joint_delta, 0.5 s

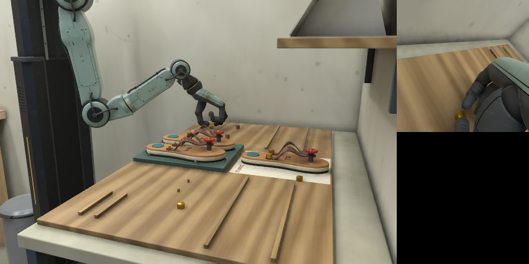R joints -47 1 122 2 -86 -2, 385 368 19, 0 1 -100, 64 76 0, 6, tips 22 38 128, 24 75 130, 8 52 89, -13 48 80. Torso joints 627. Base. Camera 1212 -689 343, -63 74 -25, 76 65 0

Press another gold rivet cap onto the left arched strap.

R500498498500504500494t500504500i500493500m500500499r500500500 B500500500
